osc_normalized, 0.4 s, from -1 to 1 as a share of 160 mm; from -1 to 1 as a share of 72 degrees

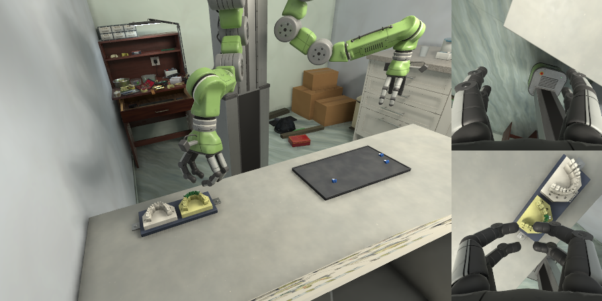R 344 -505 90, 11 -24 -97, -91 -42 0, 19, tips 18 -18 130, 18 17 130, -18 18 130, -18 -18 131. L 399 380 122, 0 0 -100, 23 -97 0, 126, tips 18 74 147, 18 -74 147, -18 -74 147, -18 74 147. Base. Camera 843 -742 504, -73 47 -50, 57 81 -7

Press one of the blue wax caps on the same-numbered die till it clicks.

[0.248, 0.656, 0.029, 0.025, 0.010, -0.090, 0.64, 0.000, 0.000, 0.000, 0.000, 0.000, 0.000, 0.000, 0.000, 0.000, 0.000, 0.000, 0.000, -0.001, 0.003, -0.001, 0.000, 0.000, 0.000, -1.00, 0.000, 0.000, 0.000, 0.000, 0.000, 0.000, 0.000, 0.000, 0.000, 0.000, 0.000, 0.000, 0.000, 0.000, 0.000]
